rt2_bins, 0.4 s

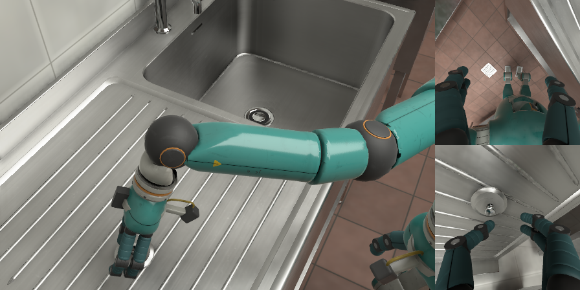R 773 -109 331, 43 8 -90, 16 97 16, 43, tips 0 -31 145, 12 30 147, -12 30 147. L 439 124 450, 0 0 -100, 0 -100 0, 126, tips 0 75 145, 12 -74 147, -12 -74 147. Camera 734 297 1007, -19 -64 -74, -96 28 0

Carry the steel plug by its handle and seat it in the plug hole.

0 126 126 129 128 128 128 166 128 128 128 128 128 128 128 128 128 128 128 128 128 128 128 0 128 128 128 128 128 128 128 128 128
